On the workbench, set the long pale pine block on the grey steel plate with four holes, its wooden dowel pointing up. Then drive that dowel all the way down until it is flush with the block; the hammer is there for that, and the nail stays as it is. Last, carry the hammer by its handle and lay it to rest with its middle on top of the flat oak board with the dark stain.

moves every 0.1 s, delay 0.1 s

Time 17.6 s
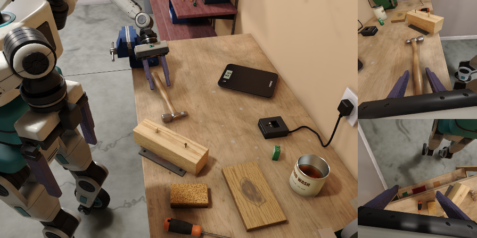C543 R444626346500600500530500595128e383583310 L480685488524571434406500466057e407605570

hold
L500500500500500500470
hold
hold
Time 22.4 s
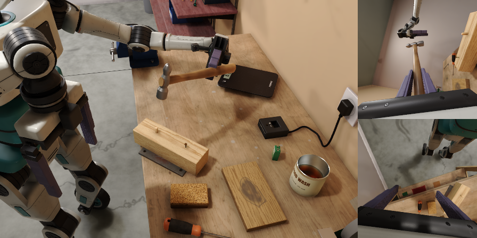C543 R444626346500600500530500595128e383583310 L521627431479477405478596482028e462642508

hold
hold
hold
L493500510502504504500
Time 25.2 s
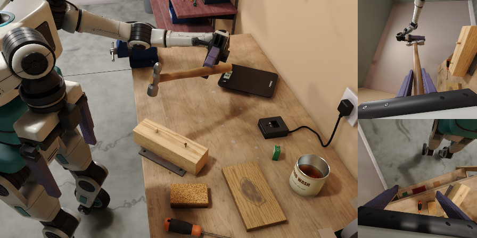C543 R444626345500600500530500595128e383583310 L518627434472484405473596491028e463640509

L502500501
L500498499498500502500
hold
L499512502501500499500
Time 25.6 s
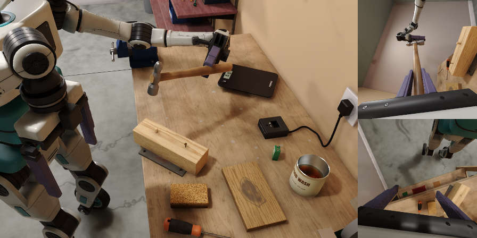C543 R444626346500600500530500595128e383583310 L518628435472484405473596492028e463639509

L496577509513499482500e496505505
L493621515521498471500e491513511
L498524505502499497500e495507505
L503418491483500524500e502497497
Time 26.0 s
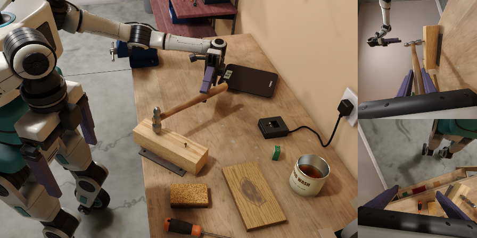C543 R444626346500600500530500595128e383583310 L517657439474507404497600508029e461642512

L500478495498501504500e501496498
L494584510517501478500e497504501
L500524505504500496500e499502500
L505418491484500523500e503495497
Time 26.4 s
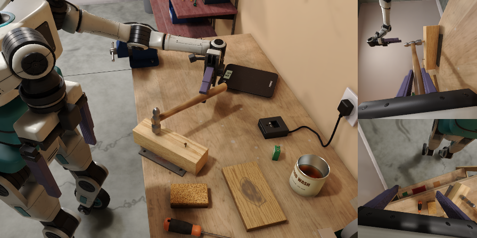C543 R444626346500600500530500595128e383583310 L517657438474507404497600508029e461642511

L500479495497501504500e501496497
L494584510517501478500e497505501
L500525505504500496500e500502501
L505419492484500523500e504494498
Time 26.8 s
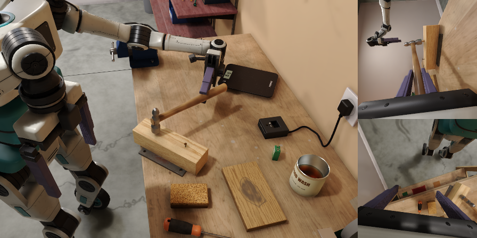C543 R444626346500600500530500595128e383583310 L518657438474507404497600508029e461642511

L500480496497501504500e501496496
L494584510516501478500e498504499
L500525504504500497500e499502500
L505418491484500523500e503495498
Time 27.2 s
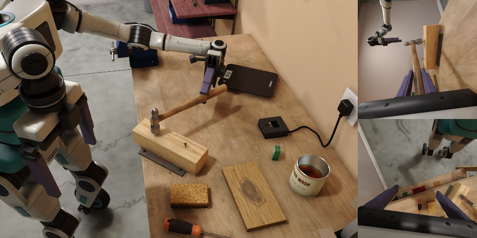C543 R444626346500600500530500595128e383583310 L518657438474507404497600508029e461642510

L499477496496501504500e502497498
L494587510517501477500e498505499
L500539506506500493500e499503500
L505418491484500524500e503495498
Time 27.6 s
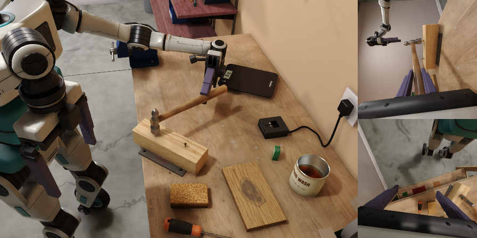C543 R444626346500600500530500595128e383583310 L518658437474507404498600508030e461642510

L501458494494501510500e503494497
L494577509515501479500e498503499
L498560508510500487500e498505500
L504429493485500521500e502497498
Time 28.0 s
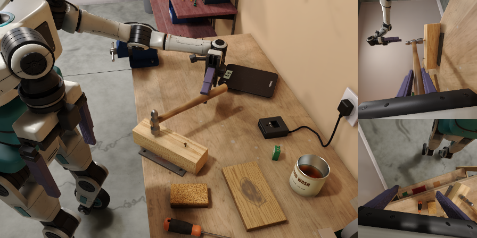C543 R444626346500600500530500595128e383583310 L518658437474507404497600508029e462641509

L502439491492502513500e504491498
L494555507511501485500e499502498
L497576510512500483500e496508498
L504455496489500515500e500499497
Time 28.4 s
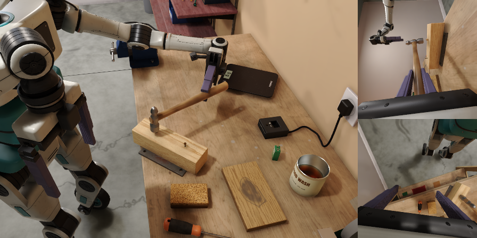C543 R444626346500600500530500595128e383583310 L518657437474508404498600509029e462641509

L505395486483501528500e503493500
L502422492486501519500e502495500
L500483500
L502501502498500502500
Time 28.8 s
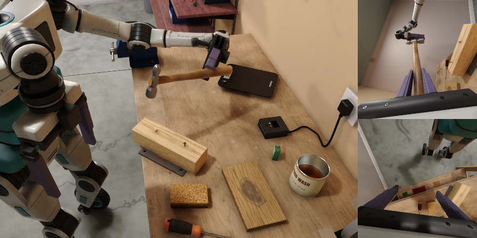C543 R444626346500600500530500595128e383583310 L519629433474485405472596493028e463640509

hold
hold
L500498500498500502500
hold
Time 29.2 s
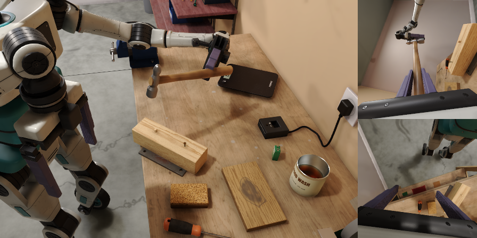C543 R444626346500600500530500595128e383583310 L519629433474485405472596492028e463640509

L500499500498500502500
hold
hold
L500500500
L500500500498500502500
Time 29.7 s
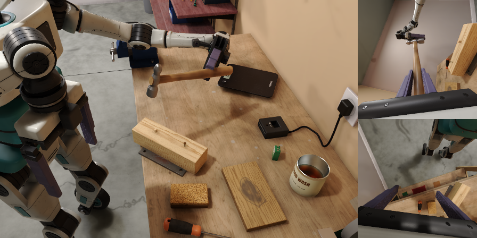C543 R444626346500600500530500595128e383583310 L519629434474484405472596492028e463640509

hold
hold
L499499507498498502500
L498512514500497499500
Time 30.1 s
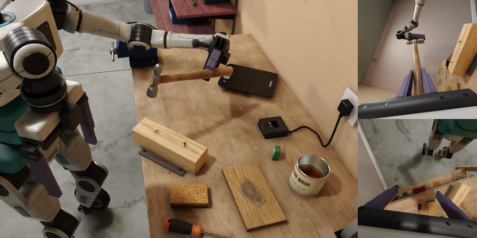C543 R444626346500600500530500595128e383583310 L519630434474483405471595491028e463640508

L495577517513497482500
L494620516522499470500
L499524503503500496500e500500500
L503416490482501524500e503493500
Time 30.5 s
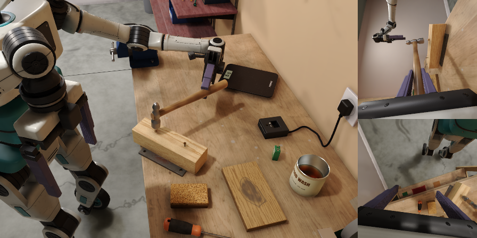C543 R444626346500600500530500595128e383583310 L518658440477507403497600508029e459644512

L500474496497501504500e503495500
L494586509518501477500e498504499
L499537505507500493500e499503500
L505416492484500524500e502496499
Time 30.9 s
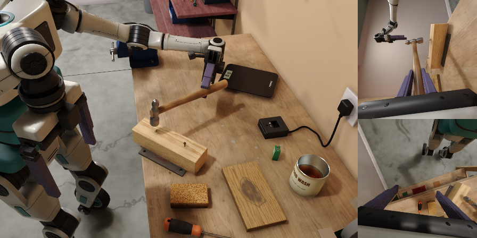C543 R444626346500600500530500595128e383583310 L518658439476507403497600508029e460644512

L501457494494501510500e503495499
L494578508515501479500e499503498
L499560507510500487500
L505428494485500521500
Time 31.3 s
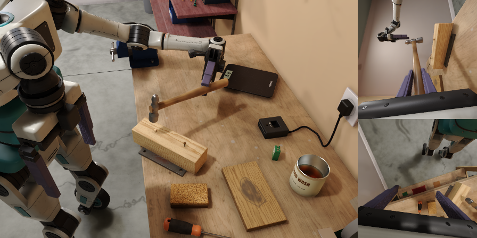C543 R444626346500600500530500595128e383583310 L518657439476507403496600508028e460644512

L502439492492501514500
L494555506510501485500
L497575508512500483500
L504455496489500515500e501497501
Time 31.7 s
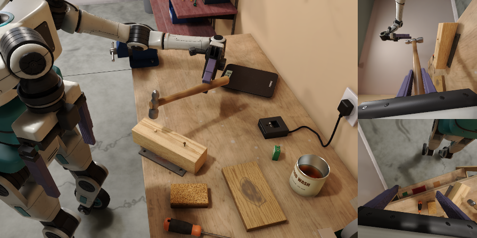C543 R444626345500600500530500595128e383583310 L518654438476505403494600507028e460643511

L502427491488501519500
L497525503505501492500
L496585510514500480500
L502485499495500507500
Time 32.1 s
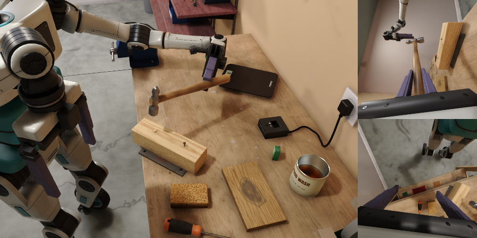C543 R444626345500600500530500595128e383583310 L518650438476502403490599504028e461642511

L503421490487501522500e502494502
L499494499500501499500e503493499
L496593511516500478500
L501522504502500497500
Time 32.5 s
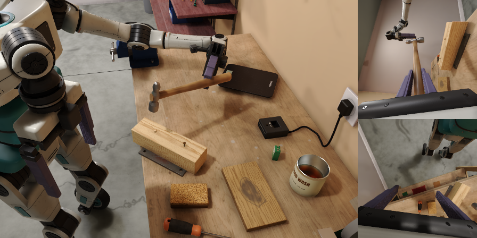C543 R444626345500600500530500595128e383583310 L519646437476498403486599502028e461642511

L503415491485501524500
L500462494496501506500
L495584509517500477500e499502501
L499561508510500487500e499501501
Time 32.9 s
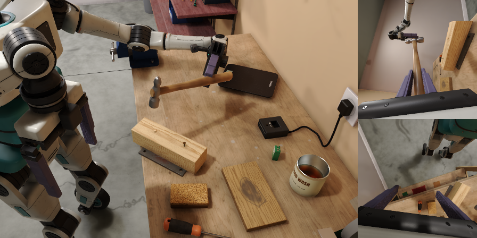C543 R444626345500600500530500595128e383583310 L519642436476494403483599498028e461642509

L504432494486500521500e502496500
L504393487484501526500e502494504
L500434495488501517500
L500488501
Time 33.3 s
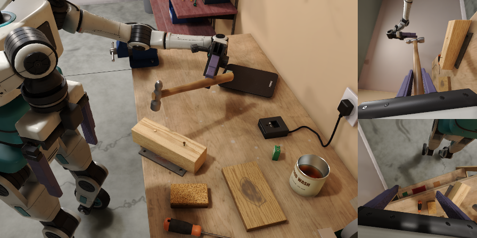C543 R444626346500600500530500596128e383583310 L520634435477489403475597495028e461641511

hold
L500499500
L499498499498500502500
L500499500
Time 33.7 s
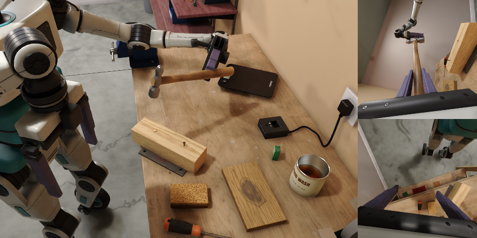C543 R444626346500600500530500595128e383583310 L520631435477486404472596493028e461641511

L499501502496499502500
L497502503493498501500
L494540508501498490500
L492605513516499473500
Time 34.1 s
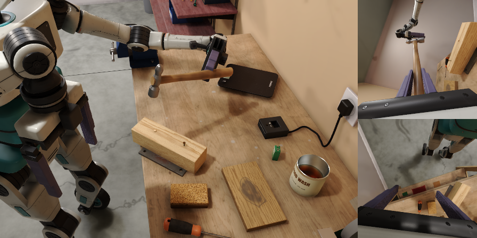C543 R444626346500600500530500595128e383583310 L519632436478481404472595488028e460644511

L494599512516500476500
L500481498494500507500e499501502
L504416488487500523500
L500484498499500501500
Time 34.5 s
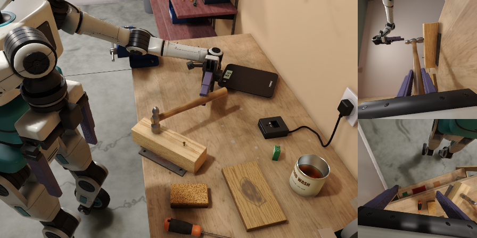C543 R445626346500600500530500595128e383583310 L518656439477496403490600498028e459646511

L494592512515500477500
L499536505504501493500
L505417489484501525500e501497503
L502446492492500513500e502497506
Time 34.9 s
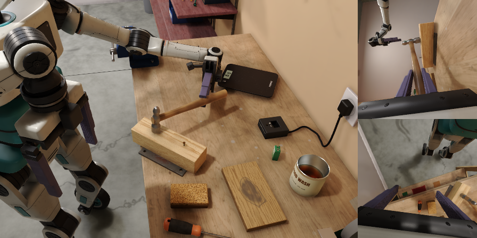C543 R445626346500600500530500595128e383583310 L518659440477499403495600500028e459647510

L494567508513500482500e501499498
L497576510513500482500e500501495
L504456496491501513500e500499500
L504418489488501521500e500498505
